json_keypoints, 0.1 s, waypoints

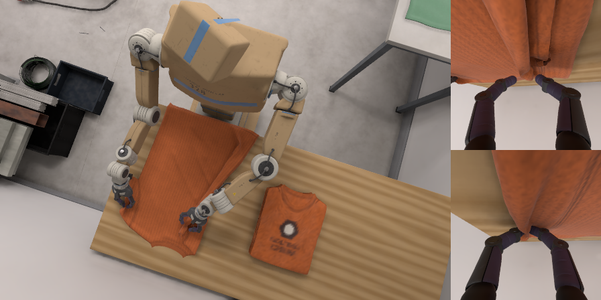R 675 -257 16, 69 9 -72, -6 100 6, 1, tips 0 -6 146, 0 11 146. L 666 51 52, 61 -32 -72, 40 91 -7, 32, tips 0 25 146, 0 -24 146. Base. Camera 396 142 1216, -10 -3 -99, -31 95 0
{"right": {"points": [592.5, -267.1, 102.2, 675.5, -267.0, 14.9, 674.3, -246.5, 16.2], "thumb": [0.0, -6.0, 146.3], "index": [0.0, 11.2, 146.1]}, "left": {"points": [592.2, 89.5, 138.4, 676.0, 74.5, 50.0, 655.3, 27.2, 53.6], "thumb": [0.0, 24.6, 145.9], "index": [0.0, -23.8, 146.2]}, "base": [0.0, 0.0, 0.000]}

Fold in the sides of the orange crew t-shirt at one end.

{"right": {"points": [593.1, -265.2, 98.9, 674.2, -265.6, 9.9, 673.1, -245.6, 11.1], "thumb": [0.0, 16.0, 133.2], "index": [0.0, -20.3, 128.1]}, "left": {"points": [588.7, 90.2, 145.8, 672.5, 75.2, 57.3, 651.8, 27.7, 61.0], "thumb": [0.0, 25.2, 145.6], "index": [0.0, -23.9, 146.1]}, "base": [0.4, 0.0, 0.000]}
